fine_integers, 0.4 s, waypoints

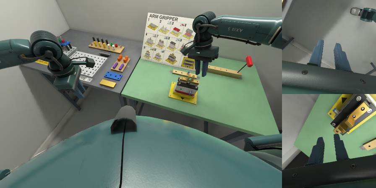R 456 -333 182, -33 -22 -92, 82 41 -39, 22. L 399 211 182, 0 0 -100, -100 -1 0, 24. Base. Head -6 55. Camera 101 -8 559, 57 -6 -82, -11 -99 0
45604,-33291,18204,-15213,-24960,5499,2226,39870,21062,18162,-22265,22129,25,2408,0,0,0,-1079,9583

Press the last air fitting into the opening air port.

53944,-37095,17818,-19738,-19244,-256,2226,39873,21060,18162,-22267,22129,30,2408,-1,2,-1,-1079,9572
